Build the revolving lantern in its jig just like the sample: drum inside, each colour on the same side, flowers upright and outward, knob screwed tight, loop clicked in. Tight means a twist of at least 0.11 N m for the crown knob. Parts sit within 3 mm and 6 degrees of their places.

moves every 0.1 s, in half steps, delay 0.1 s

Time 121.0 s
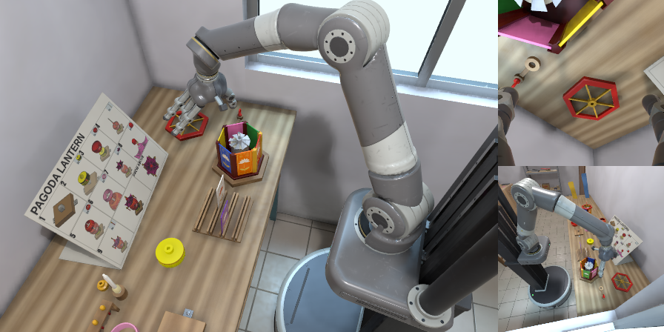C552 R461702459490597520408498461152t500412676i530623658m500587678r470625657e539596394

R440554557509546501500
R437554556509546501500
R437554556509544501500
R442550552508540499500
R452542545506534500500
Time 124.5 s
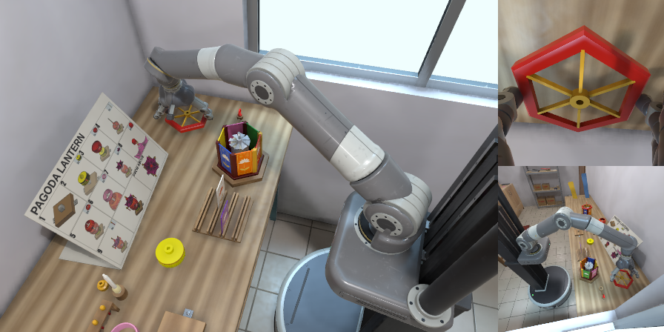C552 R444717476505595530402499521136t500418677i530599676m500578679r470600673e517616398

R556416444499504498500
R557418446499504498500
R556420444499504498500
R558436443499504498500
R562458442497504497500
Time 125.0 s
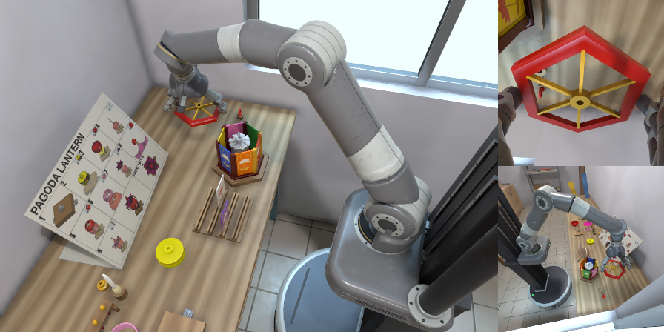C552 R459694461505595531403498523136t500418676i530603673m500578679r470595675e533595384

R573476436497504497500
R582488431
R585492428499504498500
R580496433
R563502446
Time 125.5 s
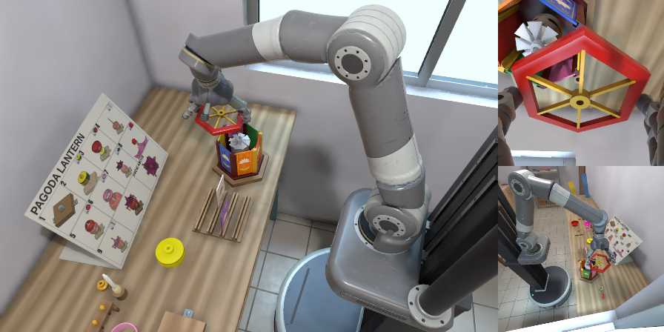C552 R480689442506595530403498526136t500418676i530603673m500578679r470595675e552582370

R547508460
R526518478
R510522492
R502516499497502499500
R500506500
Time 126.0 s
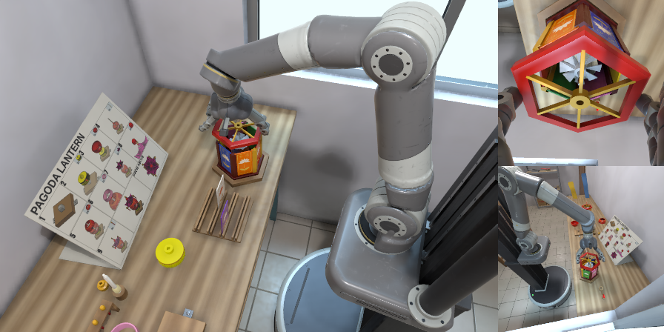C552 R488693435507595530404499526136t500418676i530603673m500578679r470595675e557581367

hold
hold
R500506500
R500512500m500480503r500499501
R500512500
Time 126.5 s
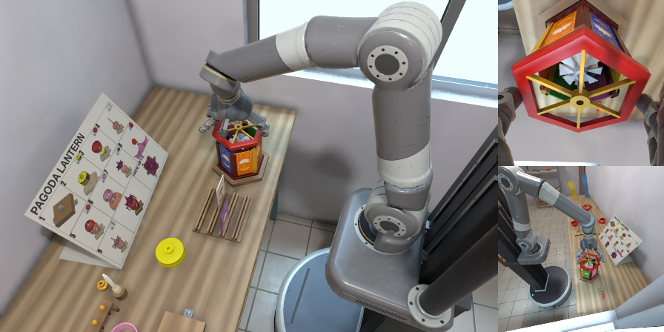C552 R489694435508595529404499527136t500418676i530603673m500578679r470595675e556581367

R500512500
R500514500
R500516500
R500518500
R500520500
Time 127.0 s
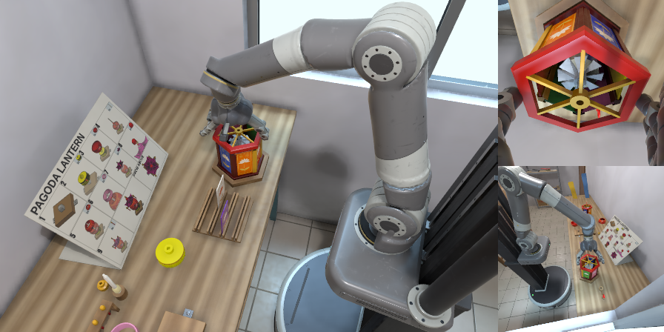C552 R489698435508595529404500527136t500418676i530603673m500578679r470594676e554582369

R500518500
R500512500
R500510500
R500508500
R500506500
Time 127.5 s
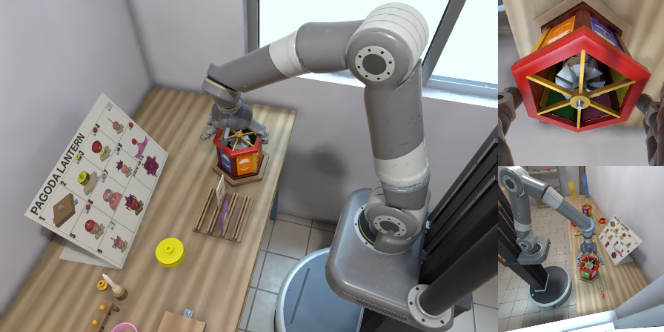C552 R488703435508595529404499527136t500418676i530603673m500578679r470594676e552582370

hold
hold
R500500500t500506502i500503498m500490502
R500498500t500499500i500501500m500500501
R500492500t500498500m500502500
R500482500t500498500m500503500
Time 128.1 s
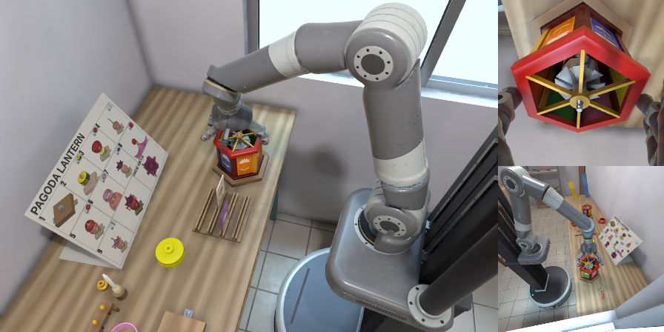C552 R488702435508595529404499527140t500416676i530603674m500579679r470594676e553582369

R499468498t500497500m500503500
R495458493500498500500t500501500i500516488m500497499r500530481
R483464476498494501500t500510500i500521484m500489500
R468480458496492501500i500519485r500525483
R453490438494488502500m500489500
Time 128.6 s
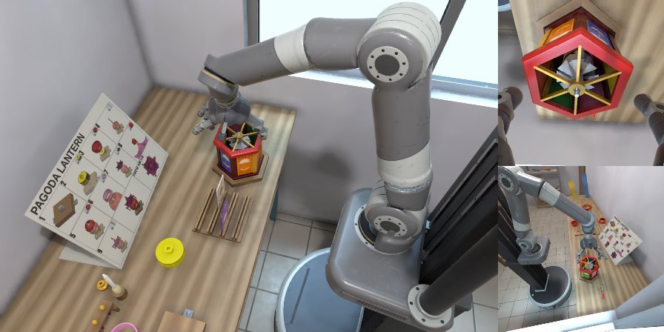C552 R485694430506596528403499523127t500422676i530621660m500572678r470622659e556581367

R442492421492484503500t500505500m500489500
R435492413491484503500t500504500m500489500
R432496410490484501500t500506500m500489500
R431498406488482502500t500509499m500489499
R433498407489482504500t500510499m500489499
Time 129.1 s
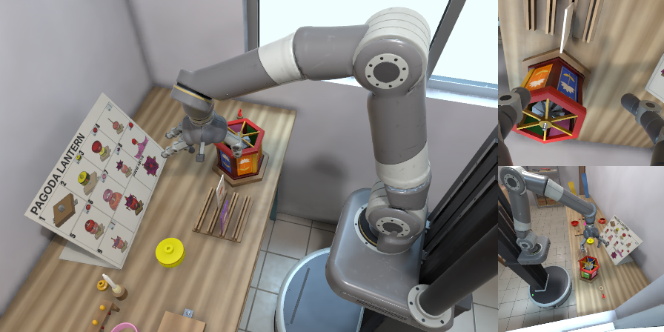C552 R467692406500598520400498508104t500430677i530625657m500557678r470625657e551582364

R433500407491482503500t500510499m500488500
R431502408490482501500t500509500m500488501
R431504408488482502500t500509500m500488500
R431506408488482502500t500510500m500488500
R431506408490482501500t500510500m500488500
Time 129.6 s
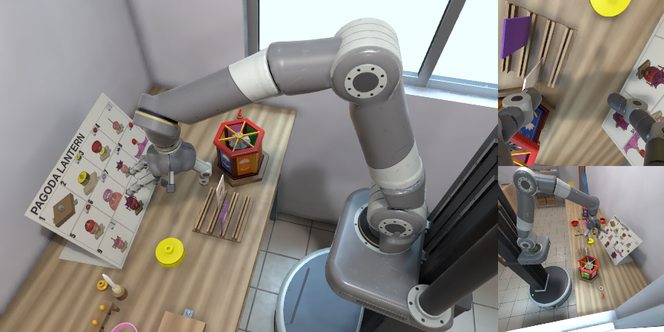C552 R448693380496599511400497491073t500443676i530625657m500539678r470625657e541586363

R431506408490482501500t500510500m500488500
R431504406488482502500t500512500m500488500
R431504408488482502500t500512500m500495500
R430506410489482500500t500512500m500495500
R428508411489480500500t500512500m500496500
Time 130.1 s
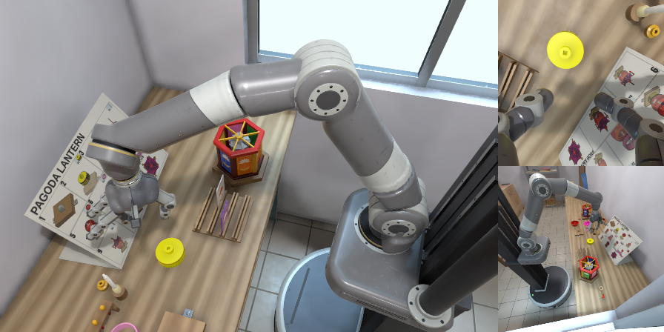C552 R428694354495600500403496474045t500458676i530625657m500526678r470625657e525595361

R422510417489482500500t500512500
R415514428489484500500t500512500m500498500
R414520443489484500500t500502499m500497499
R416524460490486501500t500501500m500499500
R429530472492490501500t500502500
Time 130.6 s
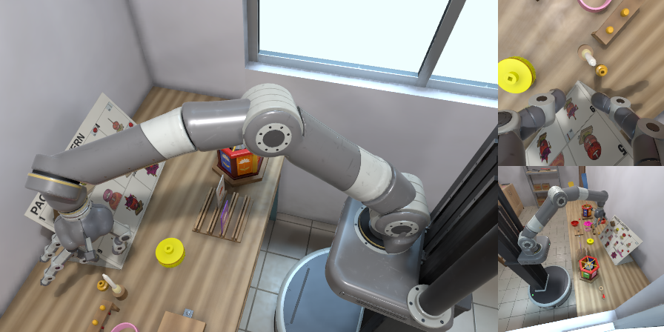C552 R405699336498600490409494460029t500469676i530625657m500522678r470625657e503615357

R444540480494492500500t500506499i500498502m500494498r500499501
R464550489t500501500i500500501m500501500
R483556495t500502500m500501500r500500499
R494556500t500504499i500498502m500496499r500499501
R498556501t500503501i500499500m500502501r500501499
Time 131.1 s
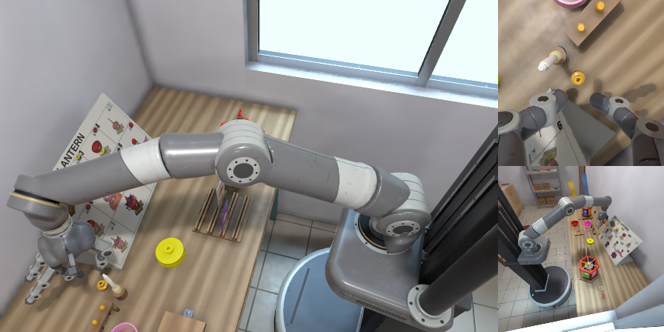C552 R397712332499599488410494457025t500472675i530623659m500521677r470622659e494629355

R501550502t500503499i500501499m500495499r500502498
R500538500t500501501i500503497m500504501
R500520500i500503497r500503497
R500508500i500505496r500504496
hold
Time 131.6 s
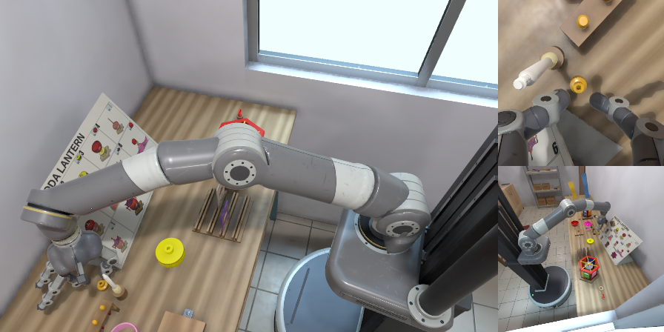C552 R397721332499599488410493457023t500475676i530621660m500522678r470621660e493631356

hold
R500506500i500501499r500505496
R500516500500502500500
R500526500501504502500r500503497
R500532500
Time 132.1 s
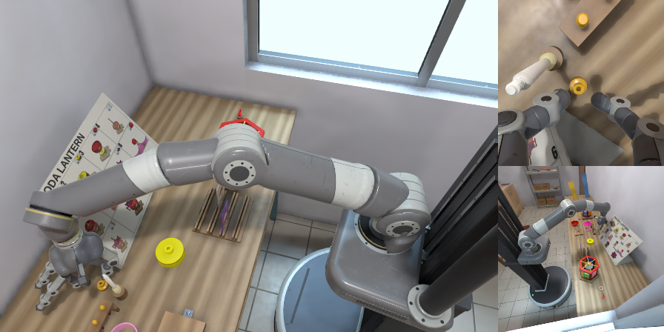C552 R397725332498599488410493458024t500475676i530625657m500522678r470625656e493632356

R502532499
R500530500
R500524500
R501516502t500505500m500496500
R501508502500502500500t500506500
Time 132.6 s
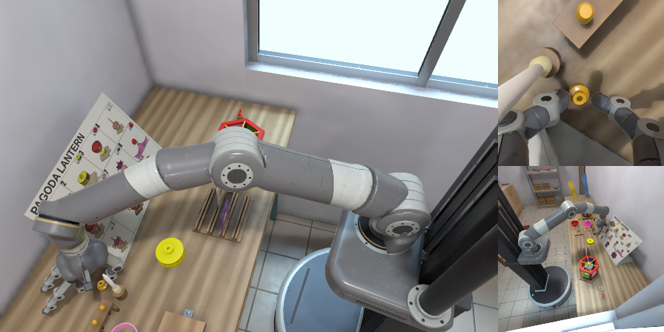C552 R397732332497599488409493458023t500476676i530625657m500522678r470625656e492634356

R500504500m500495500
Rt500506500m500495500
Rt500506500m500495500
Rt500502499m500498499r500499501
Rt500504498i500497503m500494497r500496503
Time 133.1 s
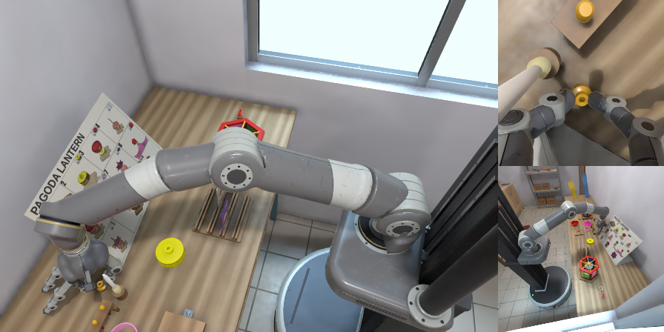C552 R397732332497599488409493459012t500482677i530625657m500518679r470625657e492634356

R500500500t500504497i500494505m500492496r500493506
R500490500t500507498i500493506m500490497r500493506
R500478500t500508497i500492506m500490497r500492506
R500466500i500492506m500489496r500492506e507488508
R503454501i500492506m500489496r500492506
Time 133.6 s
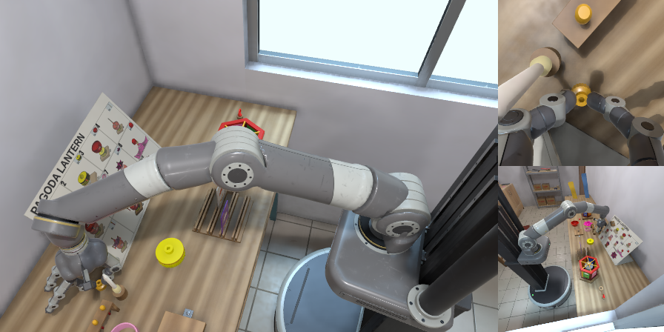C552 R397728332497599488409493459010t500483676i530615665m500516678r470615665e492633356

R501430502i500492505r500492505
R500410500i500492505r500492505
R503410501500498500500i500492505r500492505
R507422508500496500500i500492505r500492505
R521440522500490500500i500493504r500492504
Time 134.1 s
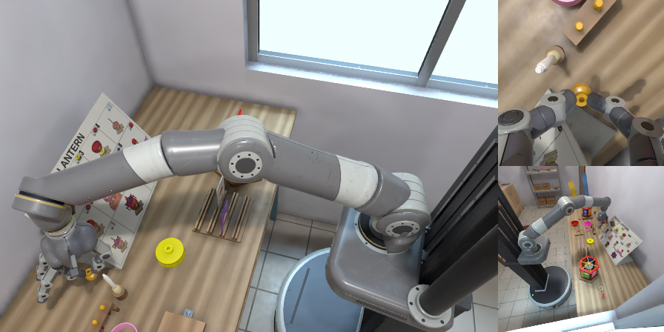C552 R397709332497599488410492458010t500483676i530605672m500516678r470604672e496627356

R537458538499482498500
R555468555499474498500
R568470567499468498500i500498501r500496501
R575468573499466498500
R574470578499466498500
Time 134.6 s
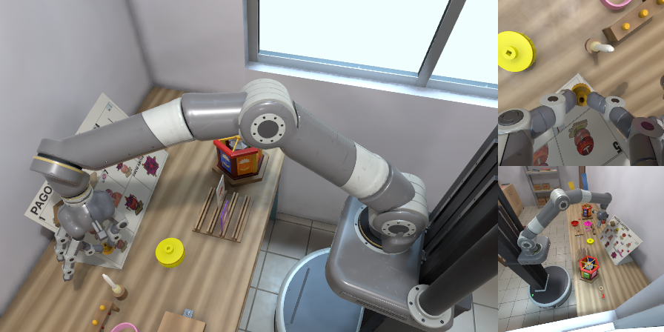C552 R413697348500599487423492436010t500483676i530598675m500516678r470595676e509609367

R576474581501466497500
R576478583501466497500
R574482584501468497500
R573488587499468498500
R574492588499470498500
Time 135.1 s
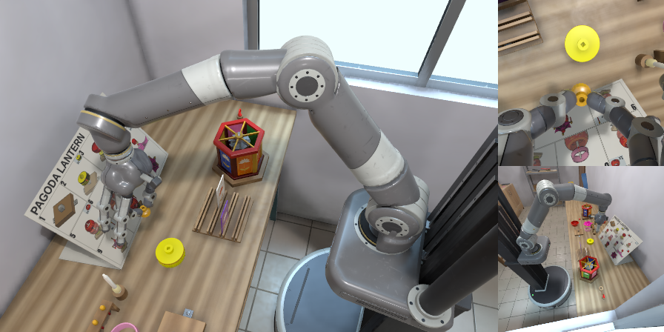C552 R434691371504599488447492415010t500483676i530598675m500516678r470594676e527596376

R574492590501470497500
R574490588501470497500
R573492587501470497500
R574494588499470498500
R574492590499470498500
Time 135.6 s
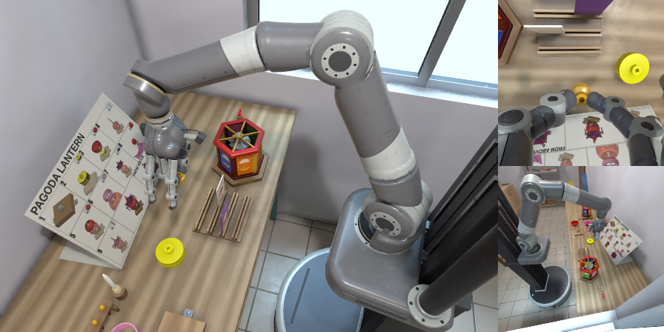C552 R454689395507599490474492404010t500483676i530598675m500516678r470594676e541589381

R573492591501470497500
R572492589501472497500
R572494589502472499500
R574492588502470499500
R572492585499470498500
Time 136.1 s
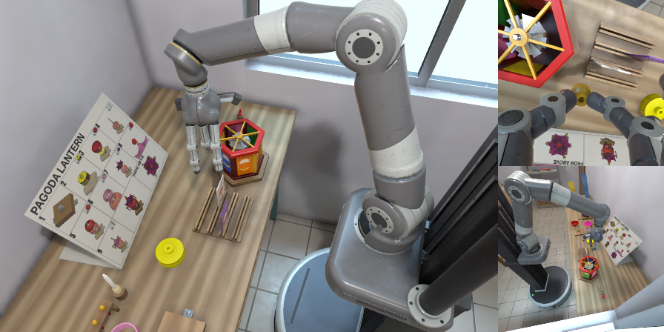C552 R475687419509599493502493400010t500483676i530598675m500516678r470594676e552586383

R567494580499474498500
R553500566501478497500
R540506547502484499500
R523516528502492499500
R511524513
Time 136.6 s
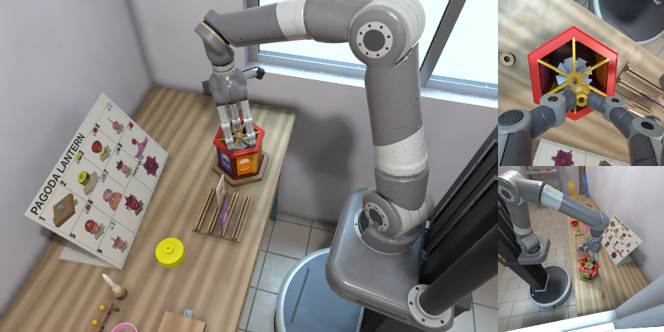C552 R488688435511599495520493402010t500483676i530598675m500516678r470594676e557585386

R501518504
R499506498500498500500
hold
hold
R498502501504500499500
